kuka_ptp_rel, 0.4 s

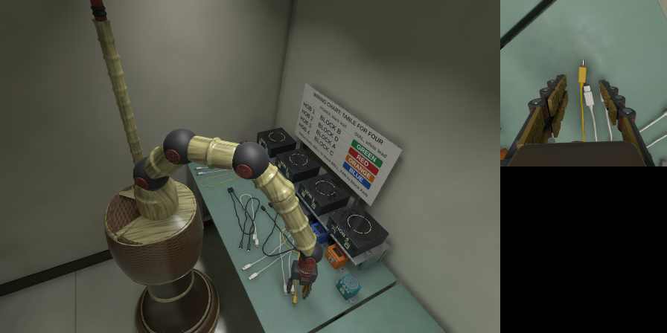R joints 38 41 33 74 -5 31 82, 527 -398 75, -2 -5 -100, -91 42 0, 50. Torso joints 380. Base. Camera 124 -779 1164, 27 71 -65, 95 -30 7

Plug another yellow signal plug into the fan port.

PTP_REL {A1 -0.26, A2 3.19, A3 0.46, A4 -2.27, A5 -1.04, A6 -1.32, A7 7.66}
GRIP(29.8)
